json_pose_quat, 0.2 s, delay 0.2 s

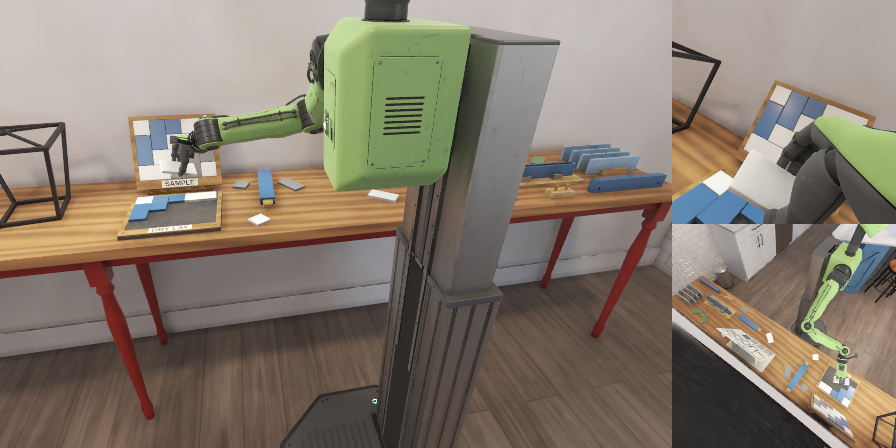R 467 -587 166, 39 -23 -89, 22 -92 33, 45, tips 14 17 124, 23 77 125, 6 77 125, -10 43 56. Base. Camera 255 602 628, -20 -84 -51, -98 22 2
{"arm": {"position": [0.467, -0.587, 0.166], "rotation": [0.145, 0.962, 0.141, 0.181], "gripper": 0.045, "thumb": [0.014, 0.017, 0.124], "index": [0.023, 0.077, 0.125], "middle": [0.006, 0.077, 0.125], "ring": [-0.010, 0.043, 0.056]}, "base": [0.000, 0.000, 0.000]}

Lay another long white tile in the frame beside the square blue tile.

{"arm": {"position": [0.467, -0.587, 0.141], "gripper": 0.030, "thumb": [0.016, 0.031, 0.122], "index": [0.023, 0.070, 0.124], "middle": [0.006, 0.070, 0.124]}, "base": [0.000, 0.000, -0.001]}
